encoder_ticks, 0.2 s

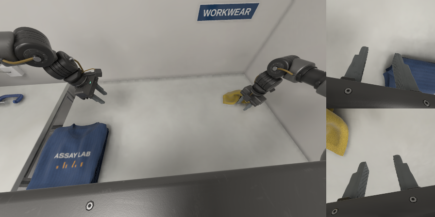R joints 78 61 -92 79 -74 -3 -2, 511 -527 866, 4 1 -100, -94 -33 -4, 42. L joints 108 45 -115 109 -58 9 59, 528 257 1002, 11 -26 -96, -99 8 -14, 41. Torso joints 768. Base. Head -5 55. Camera 122 -6 1453, 57 -5 -82, -9 -100 0
2937,2740,997,2943,1207,2010,2025,42,3279,2561,744,3290,1386,2155,2721,41,768,0,0,2048,1992,2674

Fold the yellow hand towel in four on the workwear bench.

2923,2697,1008,2880,1226,2000,2100,42,3279,2561,744,3290,1386,2155,2721,41,768,0,0,2048,1994,2674
